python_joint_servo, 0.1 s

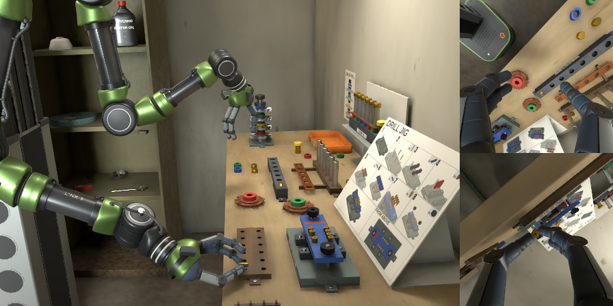R joints -4 -30 94 -69 -29 13, 433 -234 40, 96 17 -24, -1 84 54, 14, tips 0 -12 146, 12 12 147, -12 28 146. L joints 5 -1 121 -21 -86 -151, 482 297 201, 0 0 -100, 77 64 0, 78, tips 0 48 146, 12 -47 147, -12 -47 147. Torso joints 766. Base. Camera 410 -1038 531, 2 96 -29, 100 -3 -4
right.servo_j([-0.065, -0.522, 1.647, -1.209, -0.513, 0.233])
right.gripper.move(0.014)
right.move_thumb(0.000, -0.012, 0.146)
right.move_index(0.012, 0.012, 0.147)
right.move_middle(-0.012, 0.028, 0.146)
left.servo_j([0.091, -0.014, 2.118, -0.373, -1.500, -2.627])
left.gripper.move(0.078)
left.move_thumb(0.000, 0.048, 0.146)
left.move_index(0.012, -0.047, 0.147)
left.move_middle(-0.012, -0.047, 0.147)
torso.move(0.766)
base.move(0.000, 0.000, 0.000)

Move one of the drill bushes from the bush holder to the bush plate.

right.servo_j([-0.070, -0.531, 1.693, -1.150, -0.531, 0.167])
right.gripper.move(0.000)
right.move_thumb(0.000, -0.008, 0.145)
right.move_index(0.012, 0.006, 0.145)
left.gripper.move(0.079)
